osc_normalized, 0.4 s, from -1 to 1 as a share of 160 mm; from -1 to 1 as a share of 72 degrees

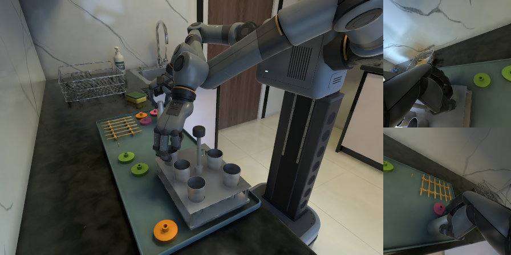R 491 -301 84, 0 0 -100, 81 -59 0, 20, tips 17 27 123, 25 63 125, 6 63 125, -13 41 58. L 632 28 97, -1 -2 -100, -84 -54 2, 33, tips 17 -20 123, 26 -70 125, 6 -70 124, -14 -43 56. Base. Camera 852 462 428, -49 -73 -48, -82 57 -2

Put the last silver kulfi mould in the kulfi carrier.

[0.095, 0.108, 0.187, 0.218, 0.033, -0.043, 0.89, 0.000, 0.007, -0.003, 0.000, -0.006, 0.000, 0.000, 0.000, 0.000, -0.001, 0.004, -0.008, -0.001, 0.004, 0.004, 0.000, 0.000, 0.000, 0.22, -0.005, 0.091, 0.016, 0.003, -0.054, 0.009, 0.000, -0.058, 0.013, 0.000, 0.000, 0.000, 0.000, 0.000, 0.000]
